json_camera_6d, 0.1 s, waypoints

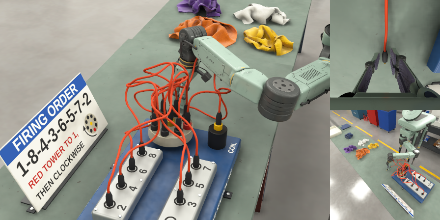R 57 -36 1587, -12 78 61, -46 50 -73, 28. Base. Camera 911, 0 -82 -57
{"arm": {"position": [0.057, -0.036, 1.587], "rotation": [0.877, 0.375, -0.302, -0.465, 0.499, -0.732], "gripper": 0.028}, "base": [0.000, 0.000, 0.000]}

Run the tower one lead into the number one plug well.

{"arm": {"position": [0.057, -0.022, 1.596], "rotation": [0.877, 0.374, -0.301, -0.464, 0.499, -0.732], "gripper": 0.028}, "base": [0.000, 0.000, 0.000]}
